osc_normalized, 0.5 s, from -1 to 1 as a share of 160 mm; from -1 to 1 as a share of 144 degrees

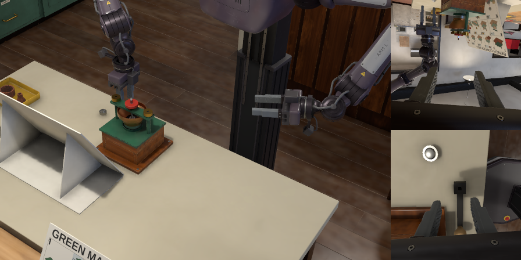R 369 -212 71, 0 0 -100, -98 -18 0, 42. L 280 242 229, 48 -87 -12, 88 48 0, 53. Base. Camera 1402 937 1200, -60 -49 -63, -65 76 3

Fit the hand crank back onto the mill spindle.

[-0.034, -0.049, -0.196, 0.000, 0.001, -0.022, 0.24, 0.002, 0.001, -0.001, 0.000, 0.000, 0.000, 0.05, 0.000, 0.000, 0.000]
